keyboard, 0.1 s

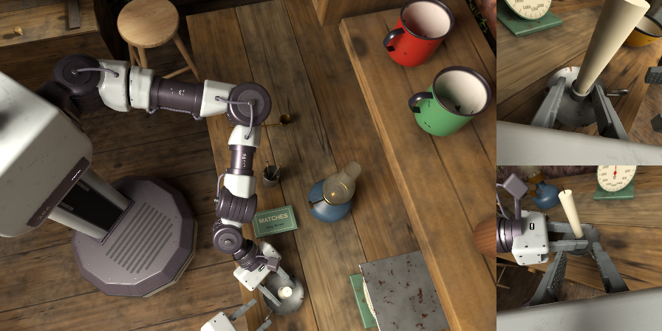R 19 947 -15, 67 53 52, 61 0 -80, 46. L 82 1000 25, 62 53 -58, -68 0 -73, 46. Camera 1016, -1 94 35, 100 1 0

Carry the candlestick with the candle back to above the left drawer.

L> x22
